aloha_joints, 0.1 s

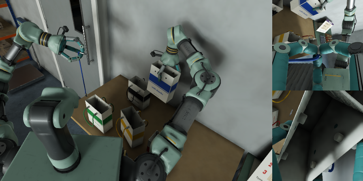R joints 114 38 -100 63 -119 125 -156, 594 -323 1226, 4 2 -100, 75 -67 1, 75, tips 0 -53 146, 37 22 146, -35 21 146. L joints 86 40 -48 87 -77 88 -56, 518 88 1371, 0 -94 -35, 9 -34 93, 6, tips 0 12 132, 8 -4 132, -10 -6 132. Torso joints 453. Base. Camera -170 -163 1801, 73 0 -68, 5 -100 6
[1.510, 0.704, -0.830, 1.518, -1.340, 1.537, -0.986, 0.04, 0.000, 0.012, 0.132, 0.008, -0.004, 0.132, -0.010, -0.006, 0.132, 1.984, 0.661, -1.738, 1.108, -2.084, 2.180, -2.731, 0.53, 0.000, -0.053, 0.146, 0.037, 0.022, 0.146, -0.035, 0.021, 0.146, 0.453, 0.000, 0.000, 0.000]

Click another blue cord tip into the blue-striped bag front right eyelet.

[1.510, 0.704, -0.830, 1.518, -1.340, 1.537, -0.986, 0.05, 0.000, -0.005, 0.118, -0.015, 0.008, 0.109, 0.012, 0.007, 0.111, 2.049, 0.605, -1.626, 1.185, -2.082, 2.208, -2.371, 0.42, 0.000, -0.042, 0.145, 0.034, 0.015, 0.145, -0.032, 0.013, 0.145, 0.453, 0.000, 0.000, 0.000]
